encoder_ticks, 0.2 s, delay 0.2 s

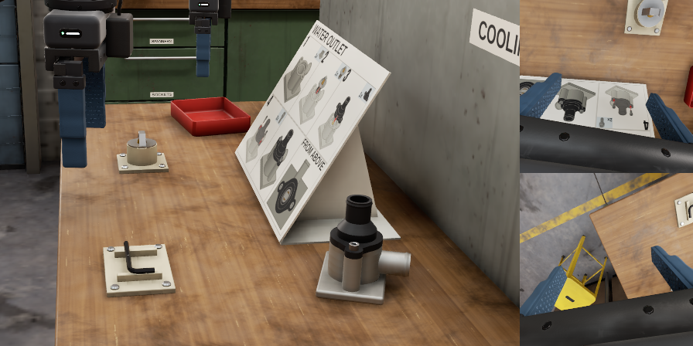R joints 47 116 -32 127 115 -93 34, 414 -596 294, 0 0 -100, 22 97 0, 110. L joints 100 34 -85 114 -79 96 -112, 654 30 216, 0 0 -100, 22 98 0, 110. Torso joints 585. Base. Camera 367 -1386 543, 25 90 -34, 97 -26 4
2585,3371,1688,3491,3356,984,2430,110,3184,2438,1080,3345,1153,3142,774,110,585,0,0,2048

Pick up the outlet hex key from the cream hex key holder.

2592,3355,1680,3470,3380,997,2423,70,3182,2405,1070,3352,1149,3128,908,70,585,0,0,2048
